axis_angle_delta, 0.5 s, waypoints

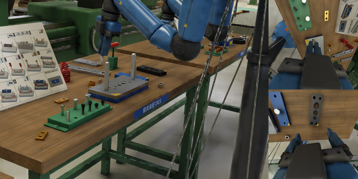R 356 -401 160, 7 -4 -100, -3 -100 4, 94. L 443 134 209, 18 -4 -98, 85 -50 18, 9. Base. Camera -127 1456 529, 30 -90 -30, -94 -33 7

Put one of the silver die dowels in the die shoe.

right position: 0.0 0.0 0.0
left position: 0.0 -13.0 -0.7; rotation: -0.46 0.33 0.83 8.9; gripper: 0.0
base: 0.0 0.0 0.0
